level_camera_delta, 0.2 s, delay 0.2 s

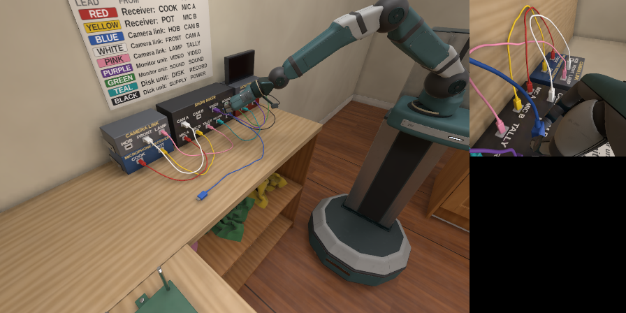R -30 403 823, -55 61 57, -72 1 -70, 5, tips 15 33 124, 16 60 125, 7 45 63. Base. Camera 540, 0 62 79, 100 0 0

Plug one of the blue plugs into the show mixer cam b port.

R422525477498497499495t501511497i502490497 B500500500
